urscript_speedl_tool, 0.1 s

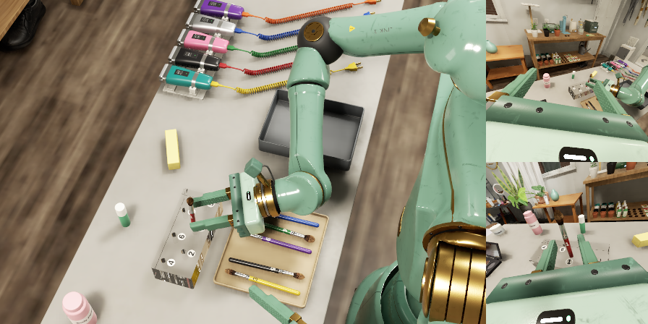R -119 1028 578, -97 23 -9, -9 0 100, 40. L -50 803 288, -68 22 69, 73 12 68, 110. Camera 1123, -3 83 56, 100 3 0

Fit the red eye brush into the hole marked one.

speedl(in_tool([-0.001, -0.001, -0.062, -0.01, -0.18, -0.04]), a=5) # right
rq_move(162) # right
speedl(in_tool([0.000, 0.000, 0.000, 0.00, 0.00, 0.00]), a=5) # left
rq_move(0) # left
